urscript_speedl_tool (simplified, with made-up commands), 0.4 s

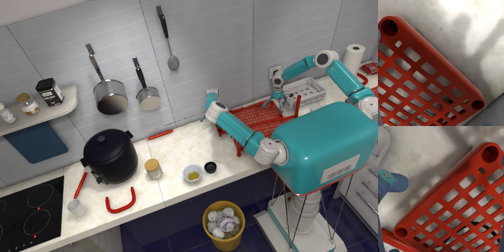R 387 1211 1324, 0 100 -1, -99 0 -17, 126, tips 0 -50 121, 78 0 121, 0 97 107, -78 0 121. L -25 1209 1257, 0 100 0, -99 0 -17, 126, tips 0 98 105, 78 0 120, 0 -98 106, -78 0 121. Base. Camera 1297, -12 70 71, 99 17 0

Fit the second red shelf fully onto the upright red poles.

right: speedl(in_tool([-0.004, -0.001, 0.056, 0.01, -0.01, 0.02]), a=5)
right: rq_move(0)
right: set_thumb([0.000, 0.000, 0.000])
right: set_index([0.000, 0.000, 0.000])
right: set_middle([0.000, 0.000, 0.000])
right: set_ring([0.000, 0.000, 0.000])
left: speedl(in_tool([0.001, -0.004, 0.060, 0.00, 0.00, 0.00]), a=5)
left: rq_move(0)
left: set_thumb([0.000, 0.000, 0.000])
left: set_index([0.000, 0.000, 0.000])
left: set_middle([0.000, 0.000, 0.000])
left: set_ring([0.000, 0.000, 0.000])
set_base([0.000, 0.000, 0.000])
